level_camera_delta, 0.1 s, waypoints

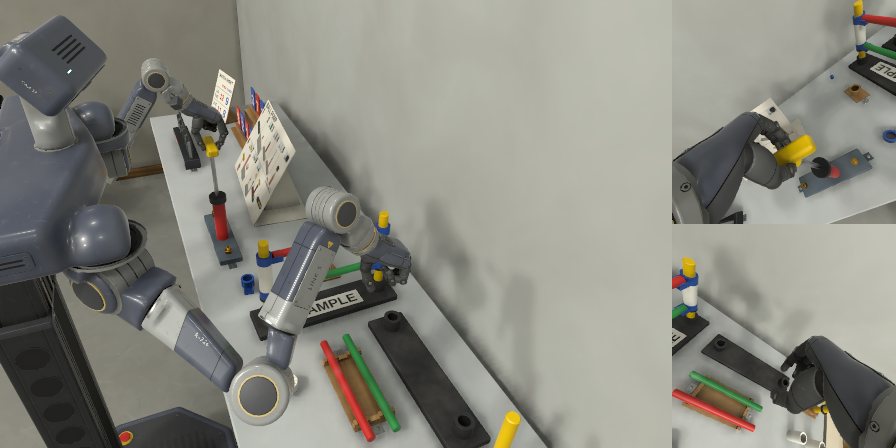R 104 668 730, 0 100 0, 93 0 37, 17, tips 15 24 124, 15 70 125, 6 44 74, -10 40 66, -22 39 59. L -335 667 1285, -1 100 0, -91 -1 -41, 22, tips 15 -27 124, 23 -64 125, 7 -65 125, -10 -43 56, -22 -42 51. Base. Camera 1012, 1 59 81, 100 -2 0

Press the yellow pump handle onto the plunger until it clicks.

R500500499500500500499t499499500i501499500m500500500r500500500l500500499 L500498500500500500485t502475491i498514495m499511495r500501500l500500500 B500501500
